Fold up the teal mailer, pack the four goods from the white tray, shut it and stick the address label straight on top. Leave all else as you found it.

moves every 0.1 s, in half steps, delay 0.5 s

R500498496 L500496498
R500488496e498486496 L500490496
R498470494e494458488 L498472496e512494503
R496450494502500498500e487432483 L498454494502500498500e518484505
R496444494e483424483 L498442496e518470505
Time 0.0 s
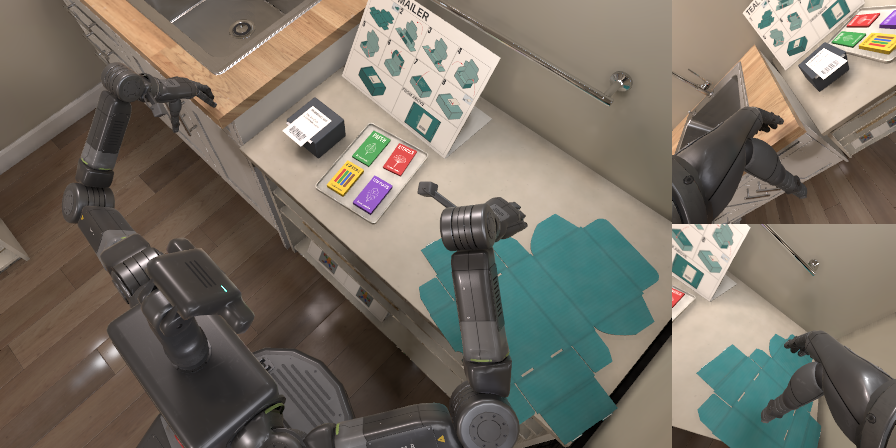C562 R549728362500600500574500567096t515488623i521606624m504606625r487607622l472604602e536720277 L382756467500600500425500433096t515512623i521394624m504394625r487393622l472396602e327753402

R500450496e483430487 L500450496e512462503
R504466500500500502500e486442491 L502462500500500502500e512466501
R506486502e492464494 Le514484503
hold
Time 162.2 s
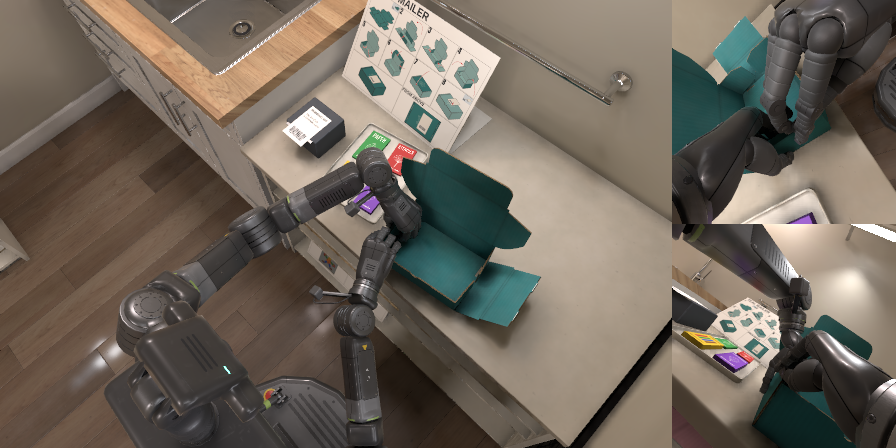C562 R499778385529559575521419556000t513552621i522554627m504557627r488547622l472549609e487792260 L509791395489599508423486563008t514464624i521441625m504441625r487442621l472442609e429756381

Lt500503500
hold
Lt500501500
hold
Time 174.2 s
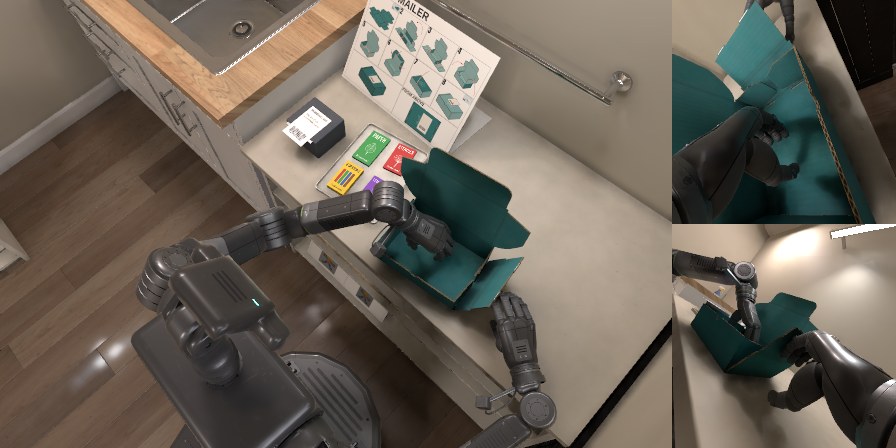C562 R557781342477556579486417554055t515512624i521582625m504582626r487582621l472584609e512789251 L527792382503599514410497543044t515484624i521425626m504423625r487423621l472421610e433771390

R483490535475482487500 Li501488501
R487498529469480481500
R485500527467480479500i500503500 Li501487501
R489498522465480475500
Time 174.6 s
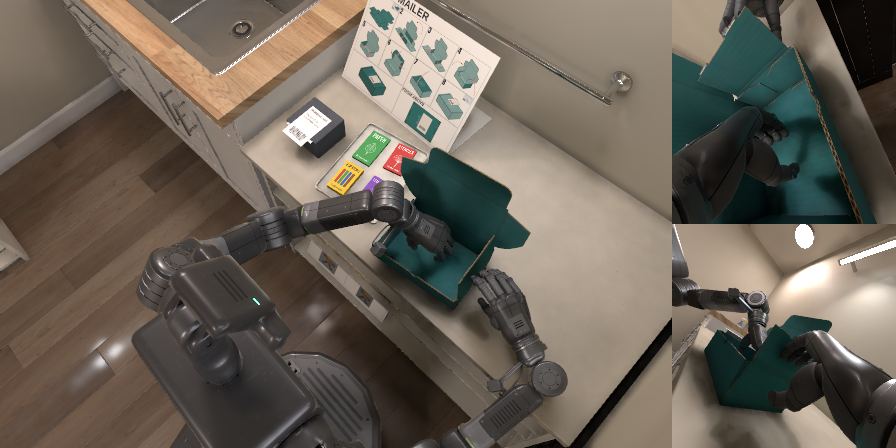C562 R552775351464553577477415547055t515512624i521581625m504582626r487582621l472584609e517786259 L527792382503599514410497543045t515484624i521424625m504423625r487423621l472421610e433771390

R493500518461480472500
R497500516459478468500i500502501
R501500514459480466500 Li502486502
R510502508460480464500
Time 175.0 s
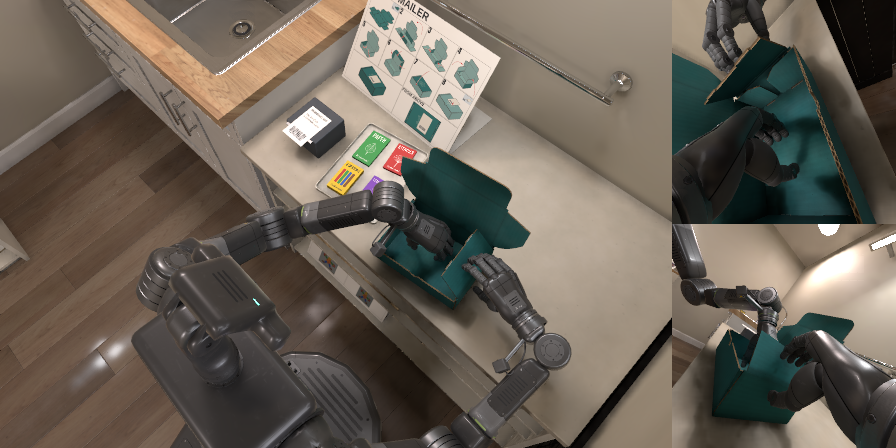C562 R549774357460566563464425556054t515512624i521580625m504582626r487582621l472584609e525781265 L527792382503599514410497543045t515484624i521424625m504423625r487423621l472421610e433771390

R520506499464482463500
R518514497477488475500 L496522500
R510520498490494488500
R504524498i500498500
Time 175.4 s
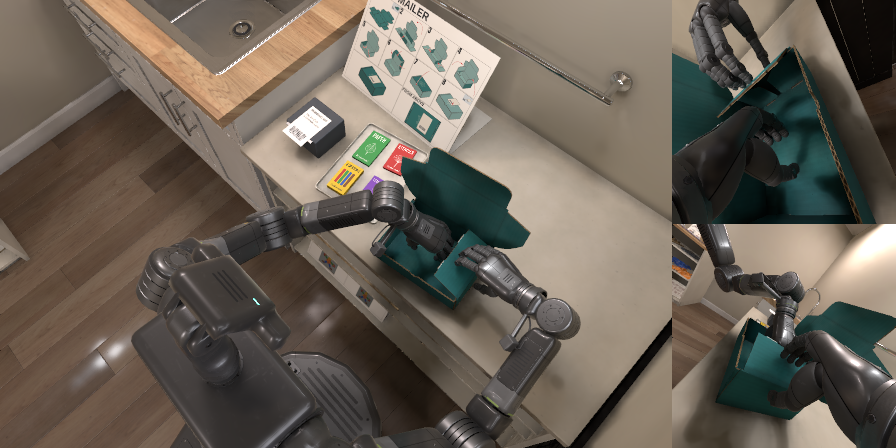C562 R548775359467586538443449565055t515512624i521583626m504582626r487582621l472584609e534771271 L527792382503599514410497544045t515484624i521424625m504423625r487423621l472421610e433771390

R502524500i500498499m500497499 Li501487500
R500518500
R500512500m500496500
Li501487500
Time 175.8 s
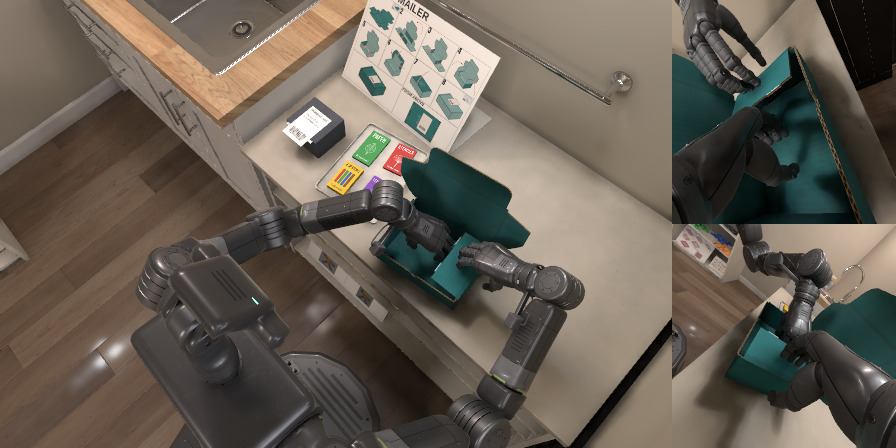C562 R551776358482597517429475566057t515512624i521584626m504584625r487582621l472584609e540761277 L527792382503599514410497544045t515484624i521423626m504423625r487423621l472421610e433771390

Rm500496500
Li501487500
Rt500501500i500499500m500498500r500499500l500499500
R502506502498500498500t500505500i500495500m501500500r500495500l500495500
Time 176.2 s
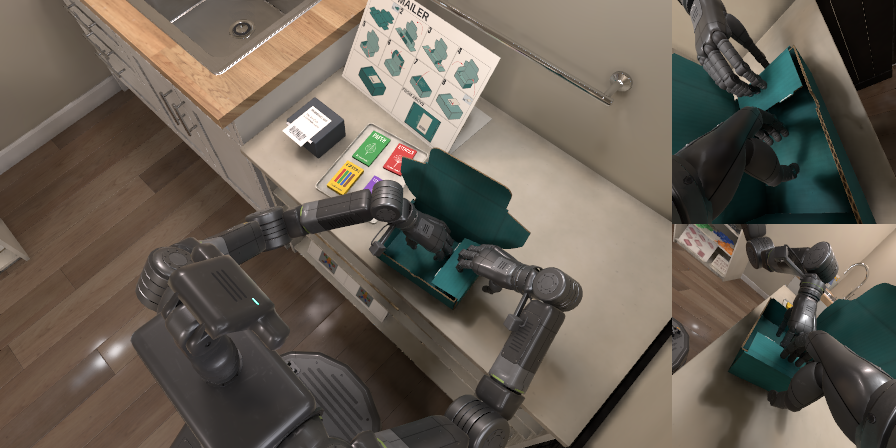C562 R551780358482597517429476566056t515512624i521582625m504583625r487582621l472584609e539761277 L527792382503599514410497544045t515484624i521423626m504423625r487423621l472421610e433771390

R502508504496498496500
R502510508494498494500t500505500i500500501r500495500l500495500
R502510508494498494500t500504500i500501500m500500501r500495500l500495500
R502512510494498492500t500504500r500501500
